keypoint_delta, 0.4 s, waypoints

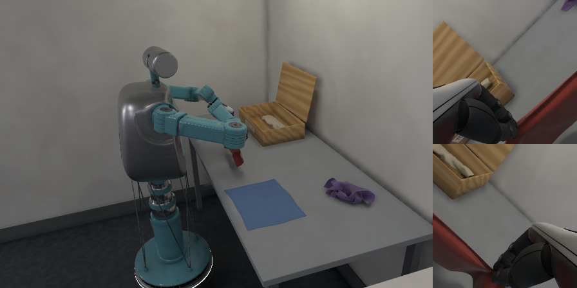R 48 784 1587, -2 100 0, 97 2 23, 0, tips 14 38 125, 20 51 126, 5 52 126. L -3 785 1813, -2 100 0, -97 -2 -23, 0, tips 15 -39 125, 21 -47 124, 7 -50 126. Base. Camera 963, -4 44 90, 100 8 0

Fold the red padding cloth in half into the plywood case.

R502498501t504534484i499480490m500488494 L501497501496501499505501502t504467484i499516492m498511494
